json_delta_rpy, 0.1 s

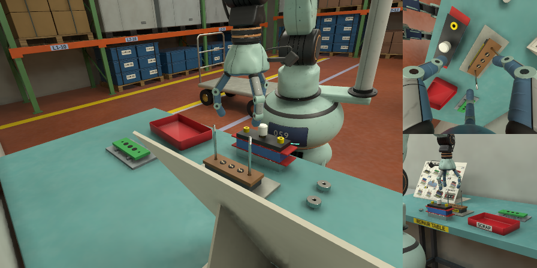R 410 -5 162, 0 0 -100, 97 -24 0, 94, tips 0 -55 147, 47 28 146, -47 28 146. Base. Camera 898 211 357, -74 -52 -42, -55 83 -7

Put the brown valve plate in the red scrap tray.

{"arm": {"position": {"x": 17.5, "y": -3.8, "z": -9.0}}}
